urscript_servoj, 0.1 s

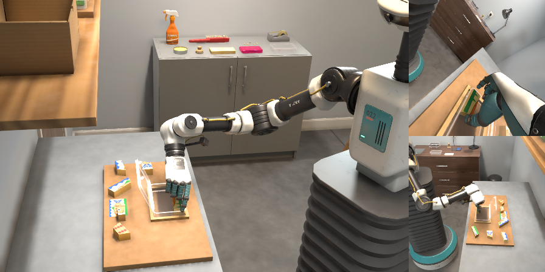R joints 12 49 93 89 -81 -75, 444 -374 57, 20 7 -98, 24 96 12, 48, tips 15 4 125, 15 89 126, 6 44 72, -10 41 64, -21 39 57. Torso joints 395. Base. Camera 1057 676 952, -49 -73 -48, -84 54 4
servoj([0.2007, 0.8563, 1.6280, 1.5447, -1.4105, -1.3140])
rq_move(129)
set_thumb([0.015, 0.004, 0.125])
set_index([0.015, 0.089, 0.126])
set_middle([0.006, 0.044, 0.072])
set_ring([-0.010, 0.041, 0.064])
set_little([-0.021, 0.039, 0.057])
set_torso([0.395])
set_base([0.000, 0.000, 0.0000])

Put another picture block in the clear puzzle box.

servoj([0.2006, 0.8615, 1.6299, 1.5491, -1.4104, -1.3120])
set_index([0.015, 0.090, 0.126])
set_middle([0.006, 0.044, 0.073])
set_ring([-0.010, 0.041, 0.066])
set_little([-0.021, 0.039, 0.058])
set_base([0.000, 0.000, 0.0001])
